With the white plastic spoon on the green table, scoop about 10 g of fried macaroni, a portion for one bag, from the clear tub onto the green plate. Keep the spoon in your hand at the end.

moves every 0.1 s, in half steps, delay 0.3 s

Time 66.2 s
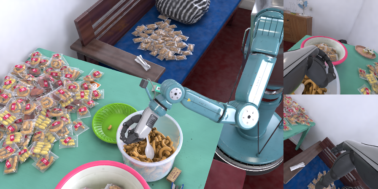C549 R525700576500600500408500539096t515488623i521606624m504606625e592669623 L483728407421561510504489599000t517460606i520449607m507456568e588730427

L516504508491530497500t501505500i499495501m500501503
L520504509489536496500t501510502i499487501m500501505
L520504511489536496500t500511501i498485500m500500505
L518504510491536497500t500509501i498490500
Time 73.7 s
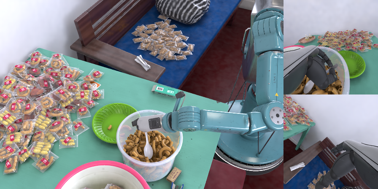C549 R525700576500600500408500539096t515488623i521606624m504606625e592669623 L502740426484584552598506521000t518465607i519446608m507455563e604716413

L501472496
L501490498
hold
hold
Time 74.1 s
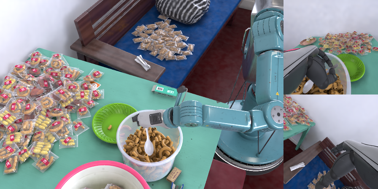C549 R525700576500600500408500539096t515488623i521606624m504606625e592669623 L503732425484584552598506521000t517465607i519446608m507455563e603713412

hold
L497500501500498500500
L483494501506484502500t501494497m500501502
L468488502511472504500m500501504
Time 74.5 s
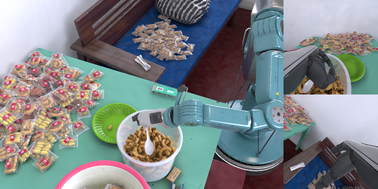C549 R525700576500600500408500539096t515488623i521606624m504606625e592669623 L503731424484584552598506521000t517465607i519446608m507455563e603713412

L462486500513466506500
L463486498513464506500m500500503
L463486496515462507500m500500502
L465486497515464507500
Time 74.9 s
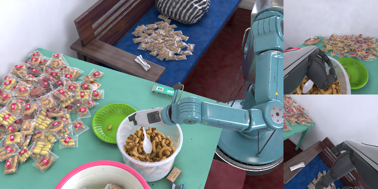C549 R525700576500600500408500539096t515488623i521606624m504606625e592669623 L498729425476581553594506534000t518465607i519446608m507456566e602713412

L466488495514464509500e491500501
L468486494514464509500e489502502
L472488490513464506500
L472488489513464506500
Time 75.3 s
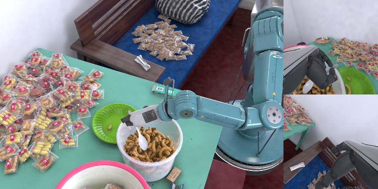C549 R525700576500600500408500539096t515488623i521606624m504606625e592669623 L490726424458574552582505558000t518465607i519446608m507456568e600714413

L473488487515462507500
L475490487515462507500
L479492487515464507500
L484494486515464507500
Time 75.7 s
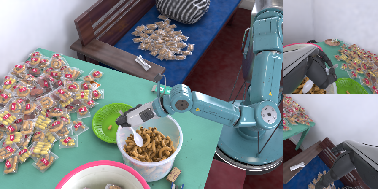C549 R525700576500600500408500539096t515488623i521606624m504606625e592669623 L484724422443568547566503575000t518465607i519446608m507456568e597715414

L493502483515464507500
L502512482513468506500
L517524482507480504500
L528534486503492503500e531526508
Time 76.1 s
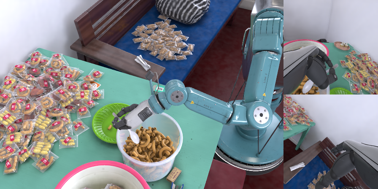C549 R525700576500600500408500539096t515488623i521606624m504606625e592669623 L478721418427559535541496591000t518465607i519446608m507456568e593718417

L533538490500498500500
L530538491499500497500
L523536493497500491500
L516532495496500482500
